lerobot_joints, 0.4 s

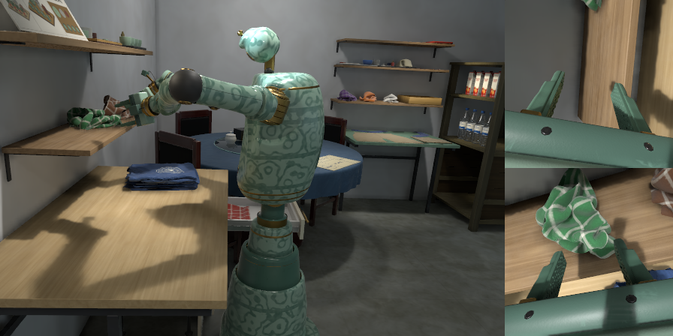R joints 79 45 -61 103 64 -86 -104, 644 -239 1198, 84 3 -55, 2 -100 -1, 61. L joints 112 42 -111 119 32 -56 19, 577 88 1199, 87 -39 -30, -28 12 -95, 60. Torso joints 390. Base. Camera 134 1482 1397, -3 -97 -26, -100 1 5
{"right_j1.pos": 78.8, "right_j2.pos": 45.2, "right_j3.pos": -60.6, "right_j4.pos": 102.5, "right_j5.pos": 63.9, "right_j6.pos": -85.5, "right_j7.pos": -103.8, "right_grip.pos": 56, "left_j1.pos": 111.5, "left_j2.pos": 41.9, "left_j3.pos": -111.3, "left_j4.pos": 119.4, "left_j5.pos": 32.2, "left_j6.pos": -56.5, "left_j7.pos": 19.3, "left_grip.pos": 55, "t1.pos": 389.6, "forward.pos": 0.0, "left.pos": 0.0, "turn_left.pos": 0.0}

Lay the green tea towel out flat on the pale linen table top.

{"right_j1.pos": 78.7, "right_j2.pos": 41.8, "right_j3.pos": -61.4, "right_j4.pos": 91.6, "right_j5.pos": 65.4, "right_j6.pos": -80.8, "right_j7.pos": -111.7, "right_grip.pos": 53, "left_j1.pos": 111.5, "left_j2.pos": 41.9, "left_j3.pos": -111.3, "left_j4.pos": 119.4, "left_j5.pos": 32.1, "left_j6.pos": -56.4, "left_j7.pos": 19.3, "left_grip.pos": 55, "t1.pos": 389.6, "forward.pos": 0.1, "left.pos": 0.1, "turn_left.pos": 0.0}
